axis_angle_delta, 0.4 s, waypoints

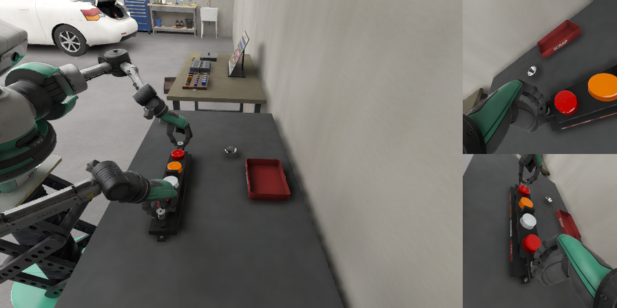R 528 -173 85, 0 -1 -100, 56 83 -1, 15, tips 17 32 124, 24 62 124, 5 63 124, -9 40 58, -21 39 53. L 529 172 84, -1 0 -100, -99 -16 1, 16, tips 15 -31 124, 24 -62 125, 6 -62 124, -10 -41 57, -22 -40 52. Base. Camera 690 -605 596, 5 81 -58, 100 -2 5

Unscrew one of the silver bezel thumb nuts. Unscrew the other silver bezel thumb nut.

right position: 0.1 0.1 0.1; rotation: 0.01 0.00 1.00 50.5; gripper: 0.1; thumb: -0.2 2.5 -1.0; index: -0.2 -1.0 -0.3; middle: 0.0 -1.2 -0.6; ring: 0.0 0.1 -0.1; little: 0.0 0.1 -0.1
left position: 0.1 0.1 0.2; rotation: 0.01 0.00 1.00 50.4; gripper: 0.1; thumb: 0.4 -2.4 -0.9; index: -0.3 1.3 -0.5; middle: -0.1 1.1 -0.5; ring: 0.0 -0.1 -0.1; little: 0.0 -0.1 -0.1
base: 0.0 0.0 0.0
